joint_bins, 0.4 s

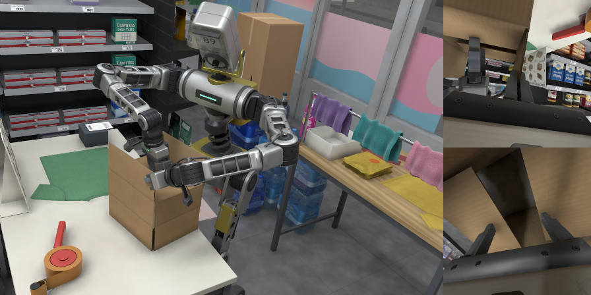R joints 99 18 -102 99 -73 73 -82, 378 7 208, -14 13 -98, -35 -93 -8, 90. L joints 92 41 -100 78 -28 62 -85, 500 72 272, -14 -84 -53, 98 -19 3, 3. Torso joints 449. Base. Camera 1302 777 956, -77 -45 -46, -55 83 12

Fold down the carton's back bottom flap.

128 128 128 128 128 128 128 209 123 117 134 111 127 137 108 0 128 128 128 128
